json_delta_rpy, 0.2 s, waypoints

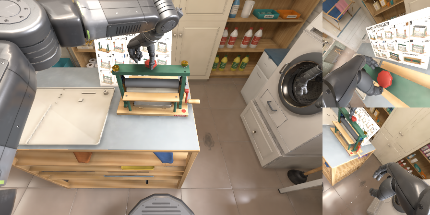R 335 -398 1162, 0 0 -100, 94 34 0, 33, tips 15 23 125, 24 70 126, 6 71 126, -10 40 66, -21 39 60. L 583 64 1104, 0 0 -100, -63 -77 0, 62, tips 10 -9 124, 24 -86 126, 7 -86 126, -10 -40 66, -21 -39 59. Base. Head 0 50. Camera 71 -4 1438, 64 0 -77, 0 -100 0

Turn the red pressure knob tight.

{"right": {"position": {"x": 0.3, "y": 0.0, "z": -0.2}, "grip": 0.35, "thumb": {"thumb_x": 0.1, "thumb_y": 0.1, "thumb_z": 0.0}, "ring": {"ring_x": 0.0, "ring_y": 0.1, "ring_z": -0.3}, "little": {"little_x": -0.1, "little_y": 0.4, "little_z": -0.4}}, "left": {"position": {"x": 1.1, "y": 10.0, "z": 0.4}, "rotation": {"roll": 0.1, "pitch": 0.0, "yaw": 0.1}, "grip": 0.48, "thumb": {"thumb_x": 5.0, "thumb_y": -9.0, "thumb_z": 0.0}, "index": {"index_x": 0.1, "index_y": -0.2, "index_z": 0.0}, "middle": {"middle_x": 0.0, "middle_y": -0.8, "middle_z": 0.0}, "ring": {"ring_x": 0.0, "ring_y": 0.1, "ring_z": 0.0}, "little": {"little_x": 0.7, "little_y": -0.1, "little_z": -0.7}}, "base": {"forward": 0.0, "left": -0.1, "turn_left": 0.0}}
